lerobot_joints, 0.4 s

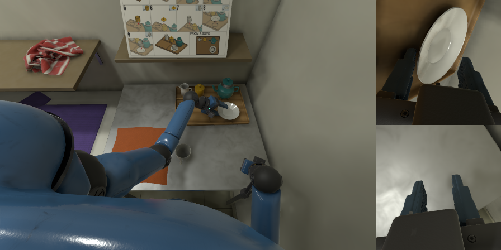R joints -19 -19 144 -11 -97 19, 381 -161 95, 50 -4 -87, -8 -100 0, 36. L joints -5 25 73 45 -68 29, 674 21 47, 41 -69 -60, 31 -51 80, 58. Torso joints 686. Base. Head 19 57. Camera 96 23 738, 51 18 -84, 32 -95 0
{"right_j1.pos": -18.6, "right_j2.pos": -18.5, "right_j3.pos": 144.0, "right_j4.pos": -11.5, "right_j5.pos": -97.3, "right_j6.pos": 19.1, "right_grip.pos": 39, "left_j1.pos": -4.7, "left_j2.pos": 24.6, "left_j3.pos": 73.0, "left_j4.pos": 44.9, "left_j5.pos": -67.6, "left_j6.pos": 29.3, "left_grip.pos": 62, "t1.pos": 685.8, "forward.pos": 0.0, "left.pos": 0.0, "turn_left.pos": 0.0, "pan.pos": 19.0, "tilt.pos": 57.3}

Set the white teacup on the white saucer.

{"right_j1.pos": -20.2, "right_j2.pos": -18.3, "right_j3.pos": 144.0, "right_j4.pos": -12.7, "right_j5.pos": -98.5, "right_j6.pos": 20.9, "right_grip.pos": 54, "left_j1.pos": -3.7, "left_j2.pos": 23.7, "left_j3.pos": 75.3, "left_j4.pos": 45.1, "left_j5.pos": -69.6, "left_j6.pos": 29.2, "left_grip.pos": 62, "t1.pos": 685.8, "forward.pos": -0.2, "left.pos": 0.2, "turn_left.pos": 0.0, "pan.pos": 18.8, "tilt.pos": 57.3}
